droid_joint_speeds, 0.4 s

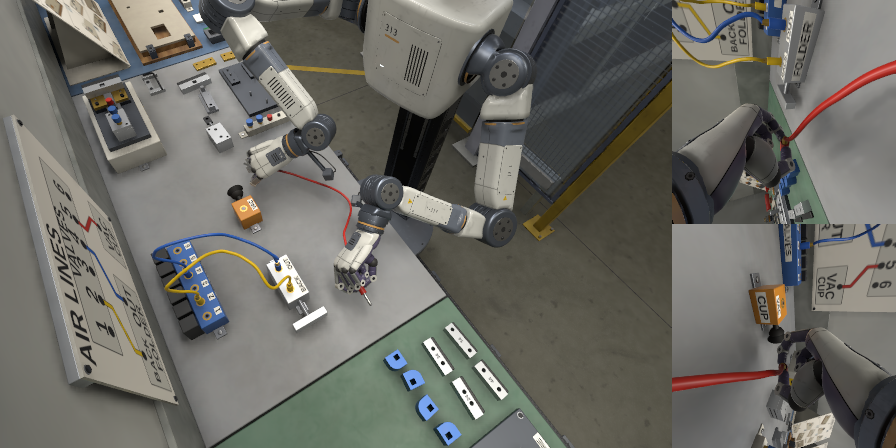R joints 106 14 -128 115 -122 100 -89, 496 -167 62, -1 -70 -71, 100 -5 3, 0, tips 16 35 106, 26 55 108, 7 44 64, -9 41 57, -22 41 51. L joints 30 29 -35 116 -6 -92 -2, 576 253 62, 26 66 -71, -94 35 -2, 2, tips 18 -34 107, 19 -57 109, 7 -44 63, -10 -41 57, -22 -41 51. Torso joints 670. Base. Camera 854 380 842, -41 -31 -86, -65 76 4

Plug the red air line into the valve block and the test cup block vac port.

[0.15, 0.34, 0.27, -0.06, 0.01, -0.32, 0.08, 0.99, 0.004, 0.001, 0.000, -0.002, -0.003, -0.004, 0.000, 0.003, -0.002, -0.001, 0.006, 0.000, -0.001, 0.003, -0.003, 0.19, -0.25, 0.38, 0.02, 0.52, -0.32, 0.07, 1.00, 0.000, 0.000, 0.000, 0.000, 0.000, 0.000, 0.000, -0.003, -0.002, 0.001, -0.004, -0.002, 0.000, 0.000, 0.000, 0.000, 0.000, 0.000, 0.000]
